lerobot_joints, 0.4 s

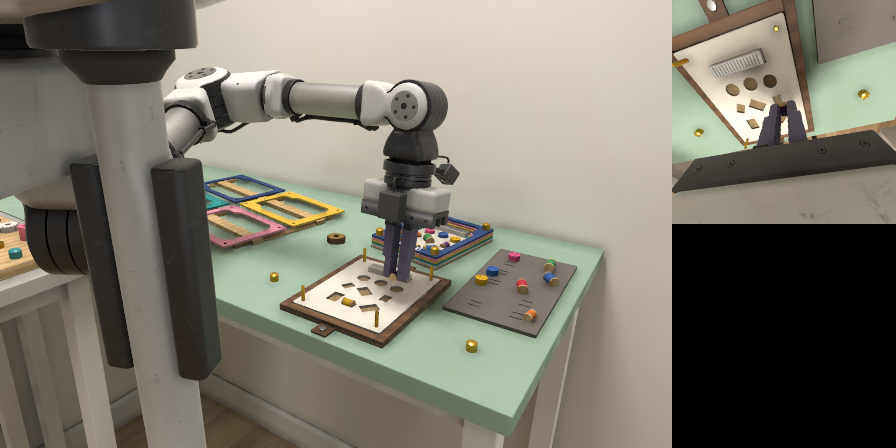R joints -12 104 80 122 66 91 -88, 462 -300 58, -12 5 -99, -39 -92 1, 11. Torso joints 543. Base. Camera -205 -377 371, 91 23 -35, 25 -97 1
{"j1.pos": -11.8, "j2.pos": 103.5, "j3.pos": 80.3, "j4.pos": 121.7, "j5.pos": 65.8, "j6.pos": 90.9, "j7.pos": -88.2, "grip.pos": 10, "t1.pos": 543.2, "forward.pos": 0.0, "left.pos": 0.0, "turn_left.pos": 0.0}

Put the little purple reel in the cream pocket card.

{"j1.pos": -14.2, "j2.pos": 102.6, "j3.pos": 81.7, "j4.pos": 124.6, "j5.pos": 67.1, "j6.pos": 89.1, "j7.pos": -90.6, "grip.pos": 5, "t1.pos": 543.5, "forward.pos": -0.1, "left.pos": 0.0, "turn_left.pos": 0.0}
